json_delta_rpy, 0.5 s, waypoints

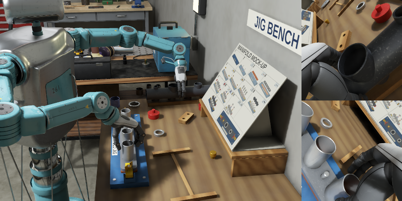R 478 -165 93, 1 0 -100, 75 66 1, 51, tips 15 13 124, 21 80 125, 4 79 125. L 560 418 50, 0 0 -100, -38 93 0, 46, tips 15 -18 124, 20 -78 125, 3 -79 125. Base. Camera 809 -1063 713, -24 87 -43, 97 26 -1

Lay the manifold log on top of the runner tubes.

{"right": {"position": {"x": -10.8, "y": -16.1, "z": 64.2}, "thumb": {"thumb_x": 0.2, "thumb_y": -0.1, "thumb_z": 0.0}, "index": {"index_x": 0.0, "index_y": 0.2, "index_z": 0.0}, "middle": {"middle_x": 0.0, "middle_y": 0.1, "middle_z": -0.1}}, "left": {"position": {"x": -0.7, "y": -1.3, "z": 28.6}, "grip": 0.32, "thumb": {"thumb_x": 2.9, "thumb_y": -34.8, "thumb_z": -11.2}, "index": {"index_x": -0.3, "index_y": 25.0, "index_z": -5.8}, "middle": {"middle_x": 0.5, "middle_y": 13.6, "middle_z": -3.1}}, "base": {"forward": 0.1, "left": 0.0, "turn_left": 0.0}}
